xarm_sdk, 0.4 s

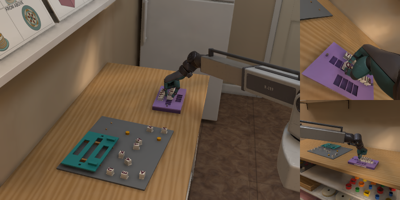R 714 -477 855, -1 3 -100, 99 16 -1, 0, tips 16 34 122, 16 67 123, 7 32 70, -8 29 64, -17 31 56. Base. Camera 182 1266 1753, 31 -83 -46, -93 -37 5
arm.set_servo_cartesian([713.9, -477.4, 854.9, -179.5, -1.9, 99.4])
arm.set_gripper_position(3)
arm.move_thumb(15.8, 34.2, 122.2)
arm.move_index(15.7, 66.6, 122.6)
arm.move_middle(6.7, 32.5, 70.2)
arm.move_ring(-7.7, 28.9, 64.1)
arm.move_little(-16.9, 31.2, 56.1)
base.move(0.0, 0.0, 0.0)

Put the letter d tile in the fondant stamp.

arm.set_servo_cartesian([713.3, -476.7, 844.3, -179.5, -1.9, 99.4])
arm.set_gripper_position(0)
arm.move_thumb(17.0, 43.4, 119.1)
arm.move_index(16.9, 57.3, 120.8)
arm.move_middle(6.7, 32.0, 70.3)
arm.move_ring(-7.9, 29.1, 63.1)
arm.move_little(-16.2, 30.4, 57.1)
base.move(-0.1, -0.2, 0.0)
